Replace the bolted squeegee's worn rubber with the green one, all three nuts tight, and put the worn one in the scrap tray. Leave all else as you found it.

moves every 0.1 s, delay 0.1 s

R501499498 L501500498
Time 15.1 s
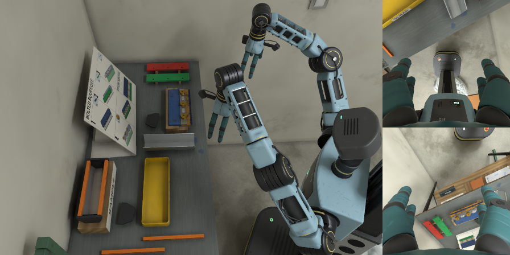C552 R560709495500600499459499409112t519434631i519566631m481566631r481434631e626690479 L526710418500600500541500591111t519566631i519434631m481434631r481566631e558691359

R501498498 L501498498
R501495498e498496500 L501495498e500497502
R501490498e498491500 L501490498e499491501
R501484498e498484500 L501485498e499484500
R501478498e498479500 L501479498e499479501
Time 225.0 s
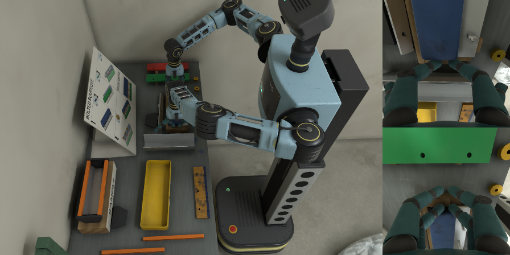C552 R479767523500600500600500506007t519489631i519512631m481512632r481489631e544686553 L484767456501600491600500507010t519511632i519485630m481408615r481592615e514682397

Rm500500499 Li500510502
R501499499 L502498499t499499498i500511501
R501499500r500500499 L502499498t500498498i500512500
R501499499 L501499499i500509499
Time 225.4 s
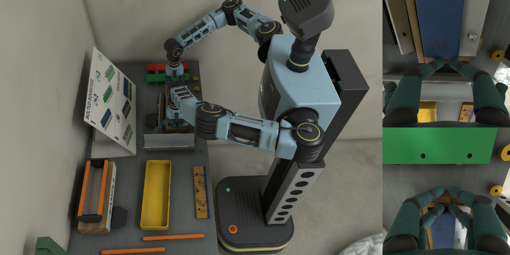C552 R478767523500600500600500506007t519489631i519512631m481512631r481489631e544686553 L484767456500600491600500507003t518511630i519492632m481408615r481592615e514681396

Lt501499500i500503498
Lt501500501i500493498
Li500489499
Lt500501502i500489499
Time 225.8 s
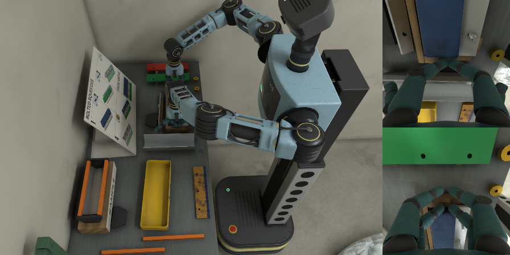C552 R478767523500600500600500506007t519489631i519512631m481512631r481489630e544686553 L484767456501600491600500507001t519510630i519493631m481408615r481592615e514682397

Lt500502502i500489498
Rr500500501 Li500491498
R501499498 Lt500502501i500495500
L501500500t500501500i500502502
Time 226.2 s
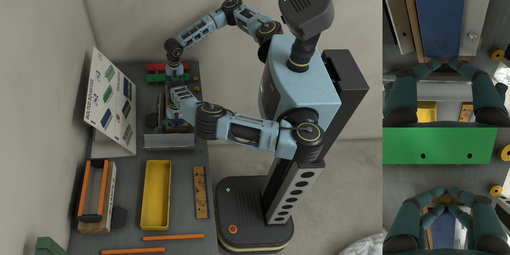C552 R478767523500600500600500506007t519489631i519512631m481512631r481489631e544686553 L483767456501600491600500507013t518512632i519482629m481408615r481592615e514682397

Lt500500499i500511502
R500499498m500499501 L501500500t501499498
L500499500
R499499498r500499500 L500499500
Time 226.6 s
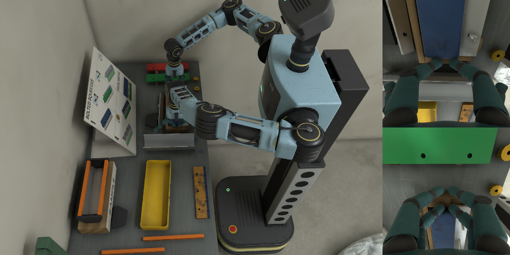C552 R478767523500600500600500506007t519489631i519512631m481512631r481489631e544686553 L483767456501600491600500507006t519512631i519489631m481408615r481592615e514682397

L499499500
R499500498
R499500498 L499500500
R499501498m500500499
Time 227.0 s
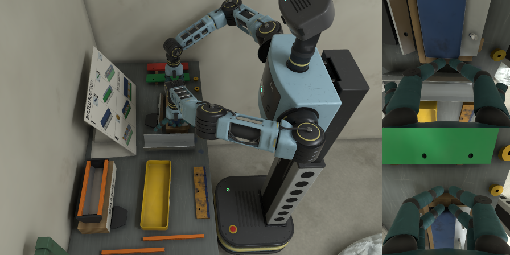C552 R478767523500600500600500506007t519489631i519512631m481511632r481489631e544686552 L483767456501600491600500507005t519512631i519491631m481408615r481592615e514682397

L500501500
hold
hold
R500500498r500498501 L500500500t500498501
R499500498 Lt499497501
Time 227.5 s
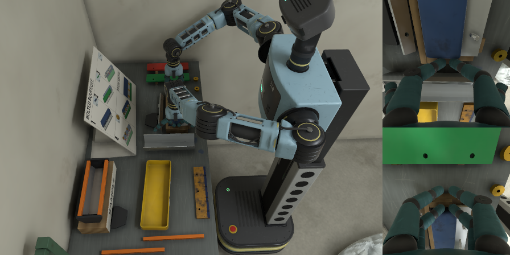C552 R477767523500600500600500507007t519489631i519512631m481512631r481490631e543686552 L482767456500600491600500507003t519512631i519492631m481408615r481592615e514682397

Rm500498500r500497501 L499500500t499496501
R499500498
R499500498 L499500500t500497499
R498500498m500498499r500496502 Lt501498497
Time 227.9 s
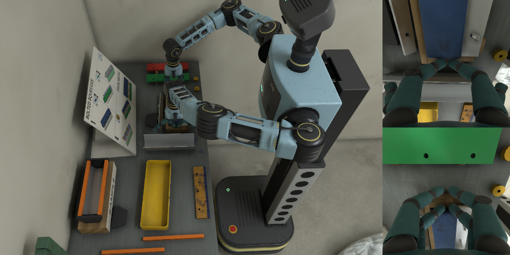C552 R477767523500600500600500507007t519489631i519512631m481512632r481490630e543686552 L482767456501600491600500507002t518511633i519493631m481408615r481592615e514683398

Rr500495502 L499500500t502498496
L499500500t502498495
R499500498r500494502 L499500500t502497495
Rm500496499 Lt501498498
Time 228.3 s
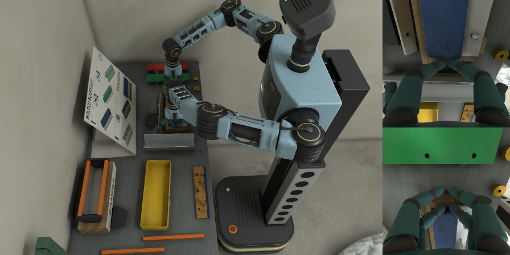C552 R477767523500600500600500507007t519489631i519512631m481514632r481491630e543687552 L482767456501600491600500507000t519510628i519494630m481408615r481592615e515683398

Rm500495498 Lt500499502
Rr500493502 Lt499500506
Lt498502507
Rm500494498r500492502 Lt498504506
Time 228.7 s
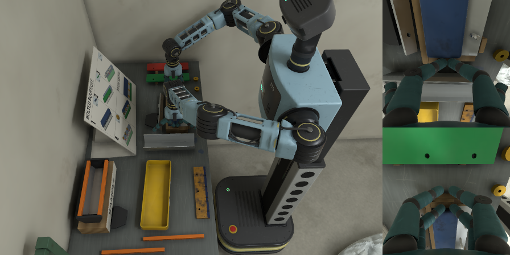C552 R477767523500600500600500507007t519489631i519512631m481513632r481490630e543687552 L482767456501600491600500507000t518509632i519493631m481408615r481592615e515683398

R500499499 L501500498t498506504
R500498501m500494498 L501500496t499508501
R500500499m500494498 L500500499t501510498
Rm500493497r500494502 Lt502509494
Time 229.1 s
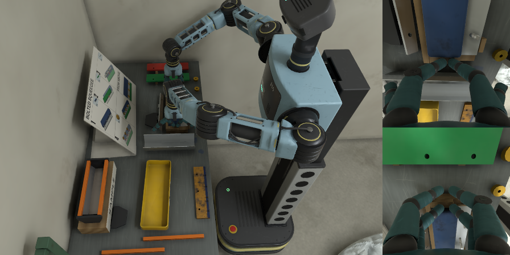C552 R477767523500600500600500507007t519489631i519512631m481513632r481487631e543686552 L481766456501600492600500507005t517514634i519493631m481408615r481592615e514682397

Rr500495502 Lt502503493
Lt501495496
Rm500492497 Lt501489499
R500499499t500491500i500508500m500503499r500487502 L501498499t500494501
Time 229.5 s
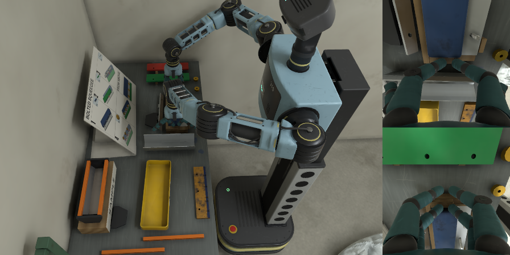C552 R477767523500600500600500507007t519489631i519512631m481508630r481487631e543686552 L481766456501600491600500507004t519513628i519493631m481408615r481592615e514682398

R500493500t500485500i500514500m500515500r500478501 L501493498t500503500
R500485500i500513500m500519501r500476500 L501485497t500509500i500499500
R501471500500501500500m500517500r500482499 L501472497t500510500i500496500
R503462496500506500500m500508501r500495499 L503462494t500522502i500483500m500510508r500490508
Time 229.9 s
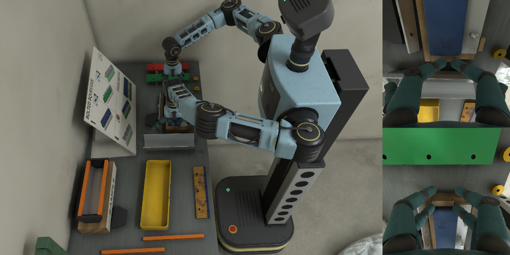C552 R476764523500600500600500506034t519474631i519524631m481524630r481465632e544685553 L481763456500600491600500507010t519518628i519492631m481408615r481592615e514680396

R506464488498515500500m500502501r500506499 L508458487501500500500t500521502i500472500m500517512r500483512
R508473480497526500500r500510500 L513462475t499517502i500471500m500522513r500479513
R508486471495538501500r500508500 L520475460502500500500m500521509r500479509
R508495465494546501500 L526488448502500500500m500518505r500481505
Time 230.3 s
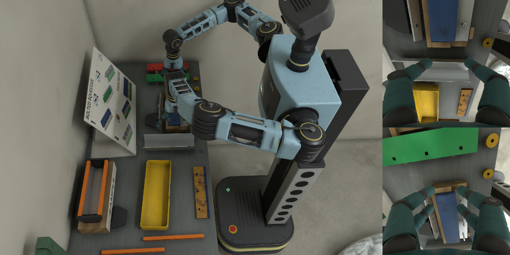C552 R478754518499600497598500482036t519474631i519526631m481527631r481472631e546683554 L484750450500600493600501507060t519539631i519463631m481429628r481572629e511670386

R506500461494550503500 L530497440503501499500m500516503r500484502
R505501461494552504500 L533500437503501499500t500501500m500513501r500487501
R502501462494552505500 L533501436503501499500m500512501r500489500e508485437
R501501465494552505500 L533502437m500511500r500489500e513486439
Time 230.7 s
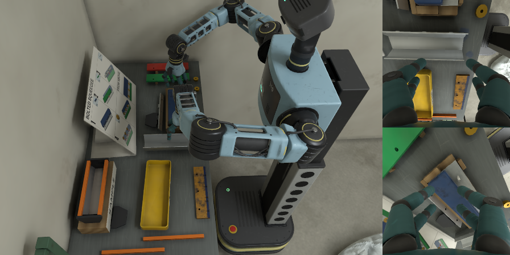C552 R479754506492599493573501431036t519474631i519526631m481526631r481473631e545684553 L494750430499600497600501506065t518541631i519459631m481446631r481554631e511663364

R498500467495552506500 L531505436502500499500m500511500r500489500e518489439
R498500470496550506500 L529508436502500499500m500510500r500490500e522494441
R497500475498545506500 L527512435
R498499481499535505500 L525516435501500498500
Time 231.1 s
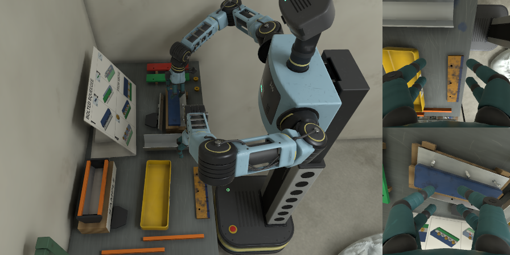C552 R478754496483598496524500403036t519474631i519526631m481526631r481473631e542687551 L503752410499600500600501505065t518541631i519459631m481457631r481543631e517660344

R499499489499522503500 L522519436e533515445
Re495499497 L518521441500500499500e537525446
L514520451e535530454
L510516463e529527467
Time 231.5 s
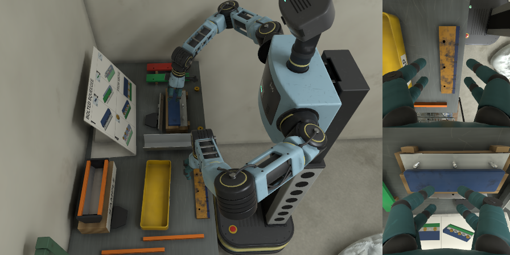C552 R478754493480598499505500400036t519474631i519526631m481526631r481473631e540687550 L509758391500600501600500505065t518541631i519459631m481459631r481541631e529666326

L506510478
hold
hold
hold
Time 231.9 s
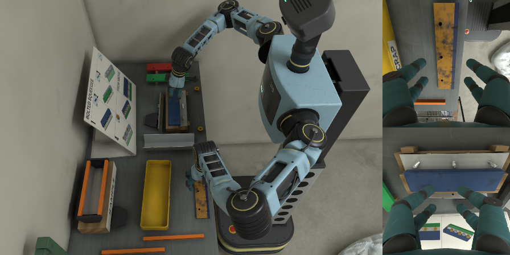C552 R478754493480598499505500400036t519474631i519526631m481526631r481473631e540687550 L510760385500600501600500505065t518541631i519459631m481459631r481541631e533670321

hold
R488501501500500501500 L501512501t500498500i500502500m500502500r500497500
R473503502 L501525502t500496500i500506500m500506500r500494500
R453506504500500502500e487505492 L500534503t500488499i500519498m500519498r500481498e490520509
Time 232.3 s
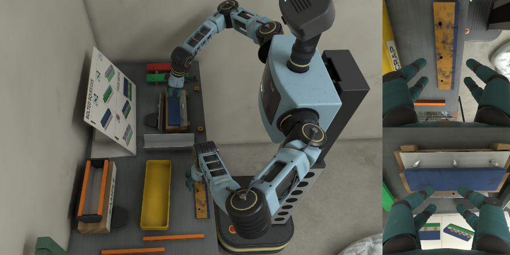C552 R474755494479598499505500400036t519474631i519526631m481526631r481473631e538688549 L510764385500600500600500505062t518539631i519461631m481460631r481539631e532672322

R442508505500500503500 L500534503t500495500i500508500m500508500r500492500e493524507
R443511505 L500529502t500503500i500496500m500496500r500504500e496522505
R454514503501501503500 L501524501
R470518502 L502518500
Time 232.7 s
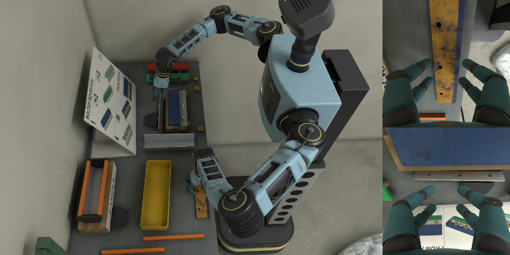C552 R456758495478597498505500400036t519474631i519526631m481526631r481473631e529691542 L509774386500600500600500505056t518537631i519465631m481465631r481535631e530679324

R483521502 L502512500
R492526501
R497529501 L501503500
R500528500
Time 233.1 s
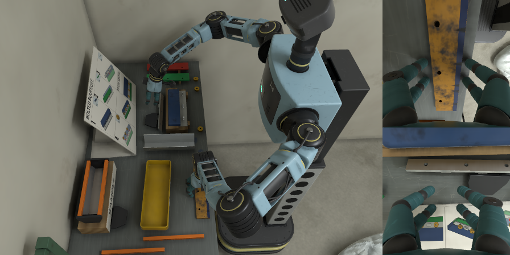C552 R451766496476597499505500400036t519474631i519526631m481526631r481473631e526694538 L510777386500600500600500505060t518539631i519462631m481462631r481538631e530681325

R503523500
R506514500
R509506500 Li500499500
R511501500
